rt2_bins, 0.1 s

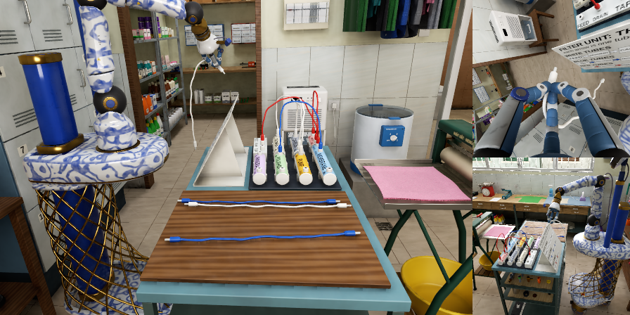R 408 278 1214, 19 64 -75, -67 -47 -58, 0, tips 0 -8 148, 5 3 146, -8 7 148. Base. Camera 628 -1093 1345, -10 92 -37, 99 10 -4

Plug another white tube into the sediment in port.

0 128 128 128 128 128 128 255 128 128 128 128 128 128 128 128 128 128 131 128
